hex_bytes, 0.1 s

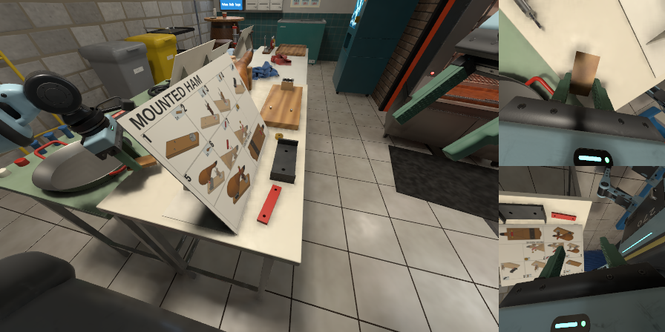R 217 110 176, -57 82 -7, 10 -1 -99, 66. L -322 325 349, 23 97 12, 44 0 -90, 39. Base. Head 14 45. Camera 376, 0 70 71, 100 0 0

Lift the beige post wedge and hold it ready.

7C77BD81D80080080066387D8136FD80180982EBD2800800800800800
